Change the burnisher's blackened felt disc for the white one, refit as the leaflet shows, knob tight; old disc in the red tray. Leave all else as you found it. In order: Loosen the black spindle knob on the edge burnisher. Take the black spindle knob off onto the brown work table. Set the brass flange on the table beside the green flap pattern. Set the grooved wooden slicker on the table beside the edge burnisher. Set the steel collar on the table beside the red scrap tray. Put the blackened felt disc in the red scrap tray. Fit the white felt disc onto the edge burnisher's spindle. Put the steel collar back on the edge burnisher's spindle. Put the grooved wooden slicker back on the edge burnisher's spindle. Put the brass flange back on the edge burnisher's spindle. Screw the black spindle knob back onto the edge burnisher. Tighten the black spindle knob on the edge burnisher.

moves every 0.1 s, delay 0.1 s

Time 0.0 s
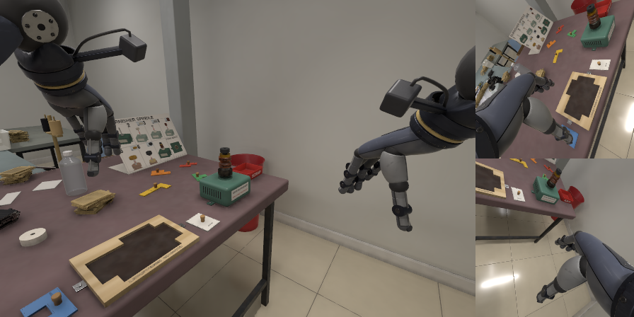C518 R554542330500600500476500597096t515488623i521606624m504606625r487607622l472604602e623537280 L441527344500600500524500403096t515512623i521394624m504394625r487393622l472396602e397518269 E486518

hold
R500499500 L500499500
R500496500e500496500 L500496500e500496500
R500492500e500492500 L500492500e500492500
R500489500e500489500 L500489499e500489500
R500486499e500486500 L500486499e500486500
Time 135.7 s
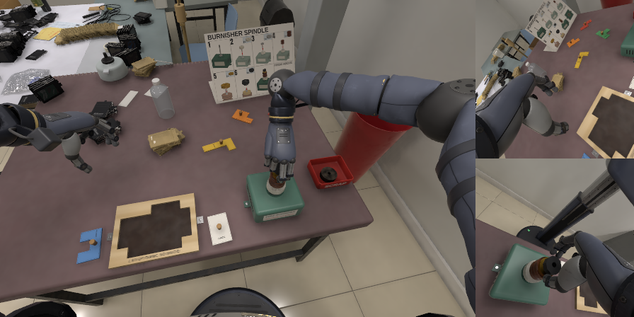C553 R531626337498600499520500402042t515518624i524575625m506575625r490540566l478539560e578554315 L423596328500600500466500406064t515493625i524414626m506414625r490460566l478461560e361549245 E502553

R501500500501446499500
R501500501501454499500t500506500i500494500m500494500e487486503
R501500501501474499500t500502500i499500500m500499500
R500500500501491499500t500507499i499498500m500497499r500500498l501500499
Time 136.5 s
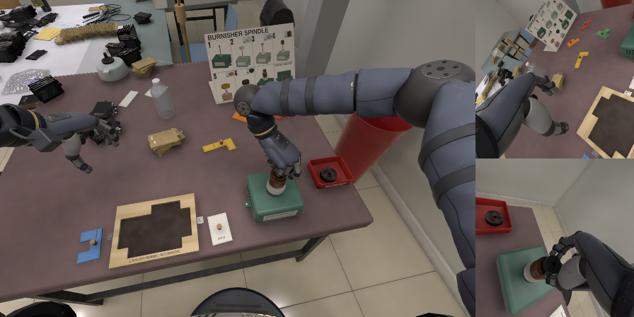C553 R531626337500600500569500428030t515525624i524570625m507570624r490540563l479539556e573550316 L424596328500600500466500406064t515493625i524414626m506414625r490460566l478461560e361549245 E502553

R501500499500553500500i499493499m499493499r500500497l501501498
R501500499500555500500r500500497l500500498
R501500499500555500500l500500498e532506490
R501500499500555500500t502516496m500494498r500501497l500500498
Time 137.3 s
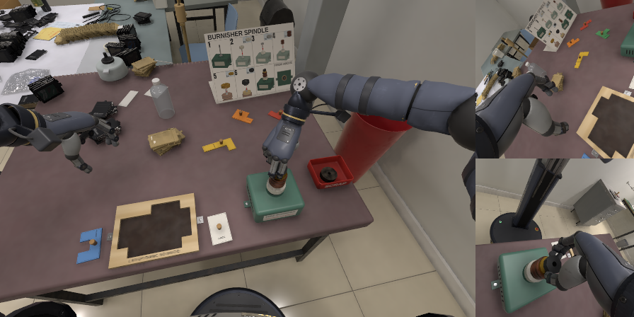C553 R531626337501600500431500428030t515525624i524569625m506570625r490541558l479540552e600554304 L423595328501600500466500406064t515493625i524414626m506414625r490460566l478461560e361548245 E502553

R501500499501555501500e540488472
R501500500500552501500m500493498r499501499l500501499
R500500500500543500500
R500500500500535500500e509476491
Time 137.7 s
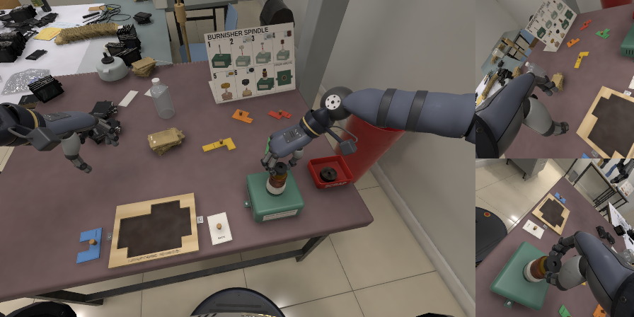C553 R531626338500600500400500497030t515525624i524570625m506570625r490542556l478541551e613548295 L423595328501600500466500406064t515493625i524414626m506414625r490460566l478461560e361549245 E502553

R500501500501532500500e500466498
R501500500501527500500
R501500499500522500500
R500501499499521500500e498489500
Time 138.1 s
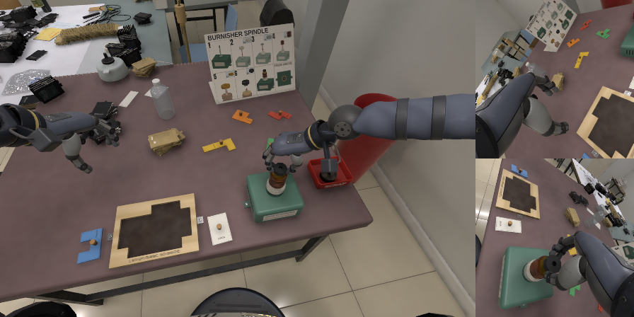C553 R531627337500600500410500543029t516526624i524570625m507570625r490542556l478541551e612536295 L423596328500600500466500406064t515493625i524414626m506414625r490460566l478461560e361549245 E502553

R500501499499520500500
R501500499500520500500t503515496r500501500
R501501499500525500500
R500501500500534500500
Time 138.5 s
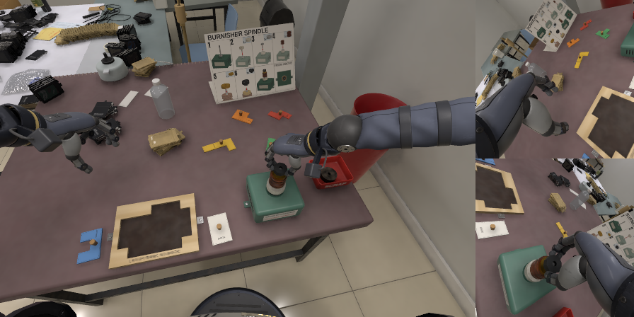C553 R531626337500600500425500566029t515526624i524570625m507570625r490543556l478541551e615542293 L423595328500600500466500406064t515493625i524414626m506414625r490460566l478461560e361549245 E502553

R500500500500540499500e498528504
R501500500500547499500
R500501500500552500500e474520522
R500501501500555500500
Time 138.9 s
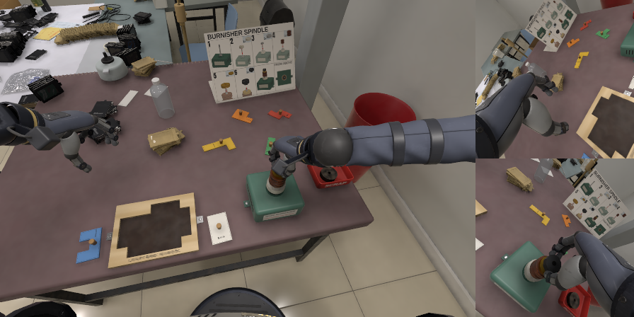C553 R531625337500600500479500598029t517526624i524570625m507570625r490543556l478541551e610551297 L423594328500600500466500406064t515493625i524414626m506414625r490460566l478461560e361548245 E502553

R501500501500555499500
R501500500500555499500e457519525
R501501500499555499500e456514522
R501501500499555499500e456498521
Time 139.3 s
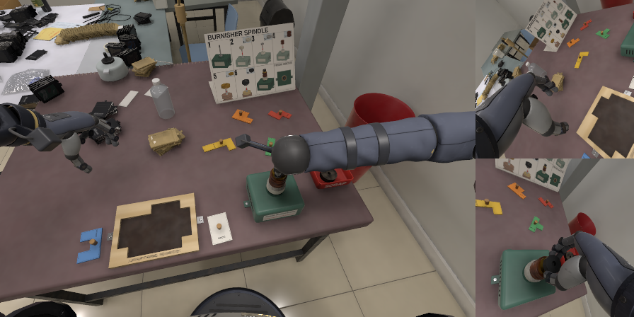C553 R531626337499600501557500582029t517525624i524570625m507569625r490543556l478541551e593560308 L423595328500600500466500406064t515493625i524414626m506414625r490460566l478461560e361549245 E502553

R501500500499554499500e458483519
R501500500499537499500e472484512
R501500500499515499500
hold
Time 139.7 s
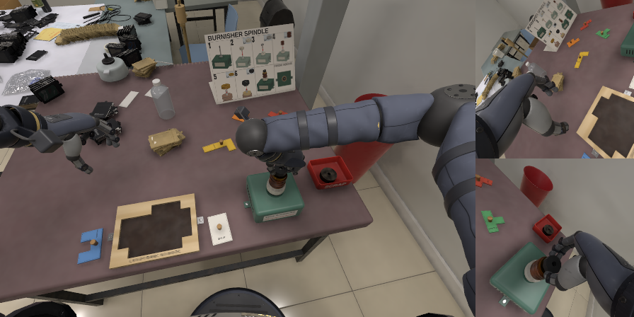C553 R531626337500600501594500533029t516525624i524569625m507569625r490543556l478541551e582555314 L424596328500600500466500406064t515493625i524414626m506414625r490460566l478461560e362549245 E502553

hold
R501500500499499500500t502513497m500495498e498494501
R501500500499498500500t500506499i499498499m500498499e499491501
R501500500499498500500t499500500i500501500m500501500e498491501
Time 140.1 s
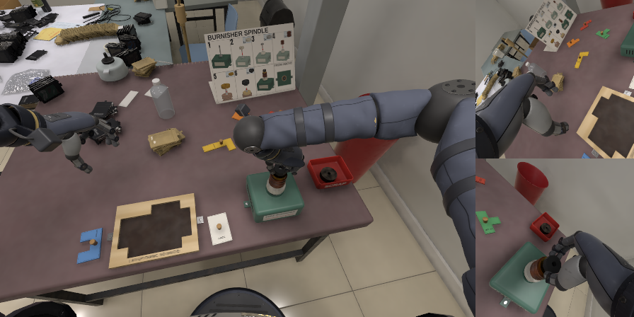C553 R531626338500600501594500534030t516524624i524569625m507569624r490543556l478541551e581553314 L423595328500600500466500406064t515493625i524414626m506414625r490460566l478461560e361549245 E502553

R501500500499494500500t500498500i500502500m500502500e501492500
R501500500500476500500t500498500i500503500m500503500
R501500499500457500500t500497500i500504500m500504500
R501500499500448500500
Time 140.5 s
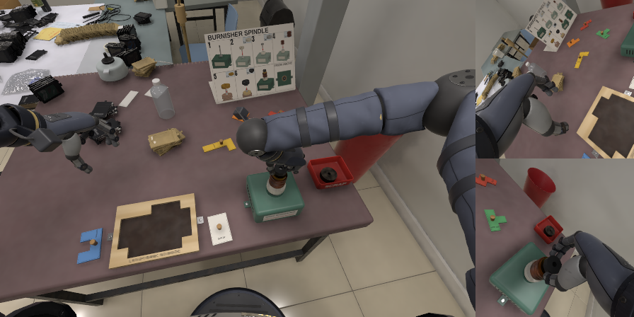C553 R531627338500600500583500556036t517521624i524572625m507572624r490543556l478541551e586548312 L424596328500600500466500406064t515493625i524414626m506414625r490460566l478461560e361549245 E502553

R501499499500446500500t499498499
R501499499500446500500t499499500i500501500r500498504l500500502e538481480
R500500499500446500500t499499500r500499503l500499503
R500500499500446500500m500501500r500498506l501498506e537485474
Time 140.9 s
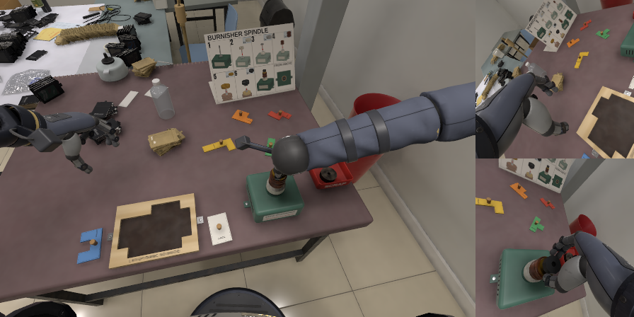C553 R531627338500600500516500599041t516519624i524575625m507574625r490542558l478541552e601542304 L423596328500600500466500406064t515493625i524414626m506414625r490460566l478461560e361549245 E502553

R500500499500447501500m500501501r500500504l500499504
R500499500500448501500r500500504l500500502e518476482
R500499500500451501500r500500502l500500502
R500499501500464501500r500500502
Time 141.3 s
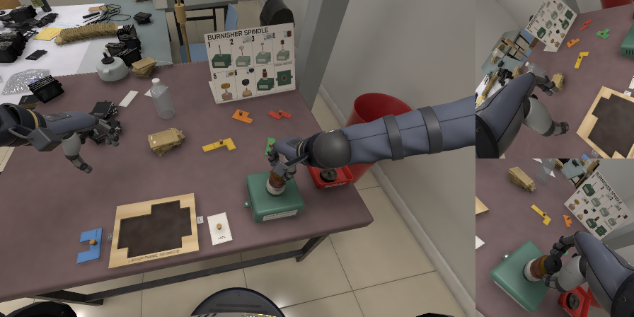C553 R531627337501600500434501576042t515519624i524575625m507575625r490541564l478540557e608531297 L423595328500600500466500406064t515493625i524414626m506414625r490460566l478461560e361549245 E502553

R499498502500480501500r500500502
R499499501500489500500l501500501
R501500500500491500500r500499501l501500501e492490502
R502500499499491500500e496495501
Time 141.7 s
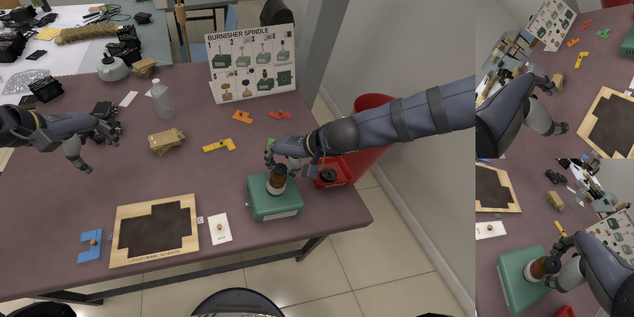C553 R531627337501600500420500560042t515519624i524575625m507575625r490541565l478539558e603523298 L424596328500600500466500406064t515493625i524414626m506414625r490460566l478461560e361549245 E502553

R501500500500491500500l500500501e498498501
R500500501500491500500e502503500
R499500501500491500500
R499500500500491500500
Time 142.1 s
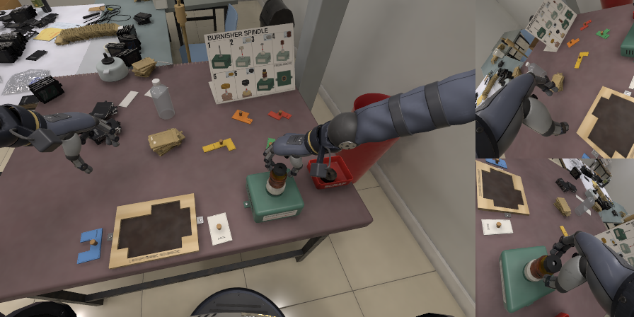C553 R531627337500600500412500548042t515519624i524575625m507575625r490540566l478539559e604525298 L423596328500600500466500406064t515493625i524414626m506414625r490460566l478461560e361549245 E502553

R500500499500491501500
R501500499500490501500
R501500500500486500500e515531494
R500500500500477499500e513543495
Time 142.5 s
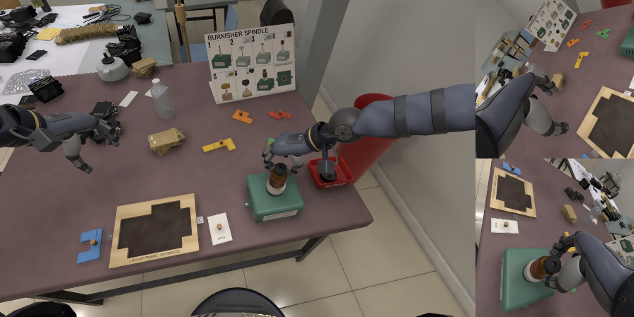C553 R531627337500600500406500534042t515519624i524575625m507575625r490540566l478539559e611537296 L423595328500600500466500406064t515493625i524414626m506414625r490460566l478461560e361549245 E502553

R500500500500469500500e509548497
R501500500500464501500
R501500500500456500500
R499500500500449500500
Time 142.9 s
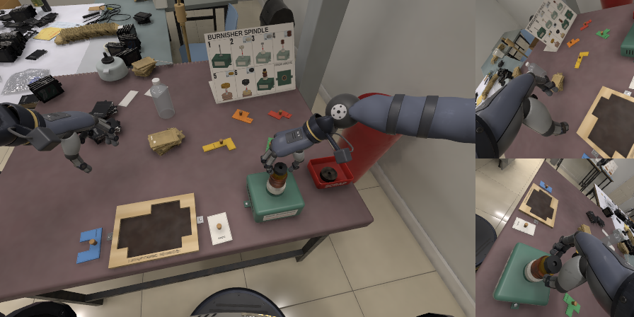C553 R531626337500600500403500477042t515519624i524575625m507575625r490540566l478539559e610552297 L423595328500600500466500406064t515493625i524414626m506414625r490460566l478461560e361549245 E502553

R498500500500446500500e463511526
R499500500500446500500
R500500500500446500500e457500524
R500501500500446499500
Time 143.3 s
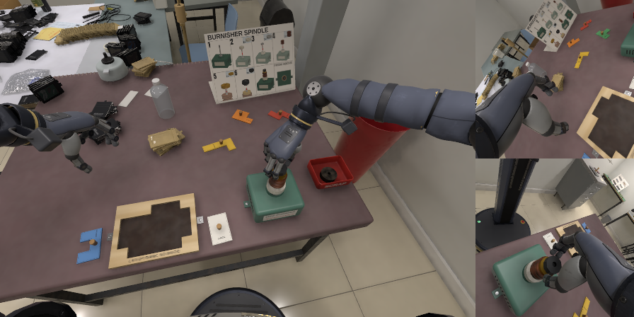C553 R531626337499600500450499414042t515519624i524575625m507575625r490540566l478539559e594556308 L423595328500600500466500406064t515493625i524414626m506414625r490460566l478461560e361549245 E502553

R500500501501446499500e456491519
R500500500501446499500
R501499501501447498500e466489511
R501500501501447498500
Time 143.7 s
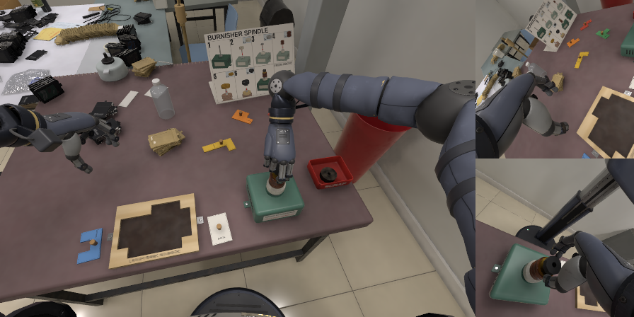C553 R531627337498600499518500402042t515519624i524575625m507575625r490540566l478539559e578553315 L423596328500600500466500406064t515493625i524414626m506414625r490460566l478461560e361549245 E502553

R501500501501446499500e480488505
R501500500501452499500t500505500i500495500m500494500
R501499500501472499500t500511500i500489500m500488500
R500500500501490500500t500511500i500489500m500488500
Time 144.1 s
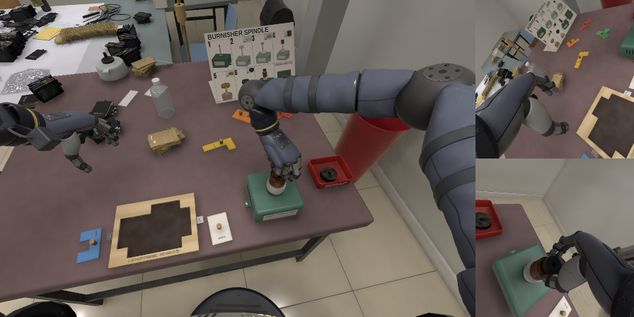C553 R531626337500600500579500438036t516521624i524572625m507572626r490540566l478539559e572549316 L424595328500600500466500406064t515493625i524414626m506414625r490460566l478461560e361549245 E502553

R500501500500496500500t500503499i500501500m500500499
R500501501500504500500t500516496i499496498m499495496r500500498l501500498
R500501501500524500500t501528491i498490496m499489494r500500497e501503500
R501500500500541500500t502530489i498487496m499486494r500500497l501500497
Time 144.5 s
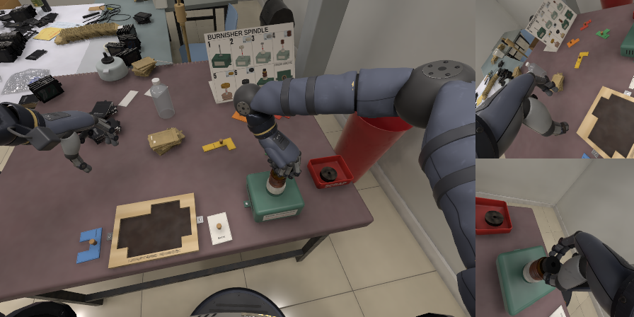C553 R531626337500600500572500431029t514524624i524569625m506568625r490540564l479539558e572550316 L423595328500600500466500406064t515493625i524414626m506414625r490460566l478461560e361549245 E502553

R501500500500547500500t504531489i498484496m500484495r500500497
R501500499500549500500r500500497l500500498e520509495
R501500499500549500500t505530489i498484495r500500497l500500498
R501500500500549500500i498485495r500500497l500501498
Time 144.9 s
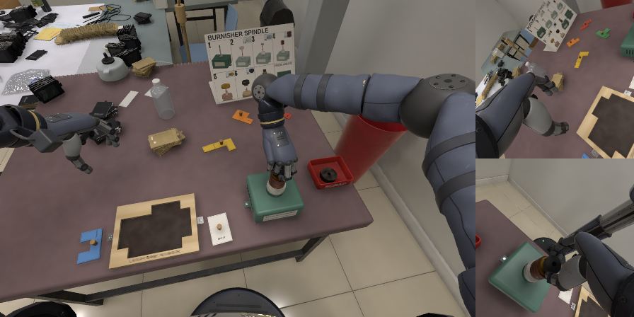C553 R531626337500600500508500400028t514525624i524568625m506568625r490540561l479540555e580554314 L423596328500600500466500406064t515493625i524414626m506414625r490460566l478461560e361549245 E502553

R501500500500549500500e534503488
R502500499500549500500t506531489m499485494r500501497l500501498
R502500499501549500500e541498481
R502500499501549500500
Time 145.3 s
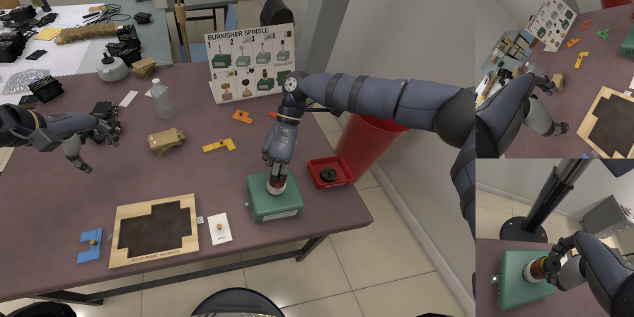C553 R531626337501600500439500421028t514525624i524568625m506568625r490541557l478541553e596554307 L423595328501600500466500406064t515493625i524414626m506414625r490460566l478461560e361549245 E502553

R501500499500549501500r500501499l500501498e539495476
R501501499500550501500
R502501499500550500500e532486476
R502500499500546500500r499502499
